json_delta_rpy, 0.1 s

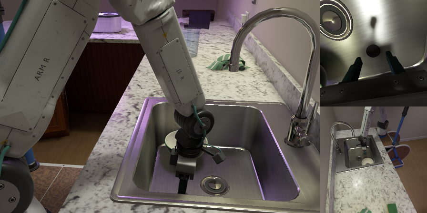R 572 250 48, -9 1 -100, -7 -100 0, 59. Camera 571 -387 610, -9 89 -44, 99 10 0

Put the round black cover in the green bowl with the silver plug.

{"arm": {"position": {"x": -0.8, "y": 0.0, "z": -7.9}}}
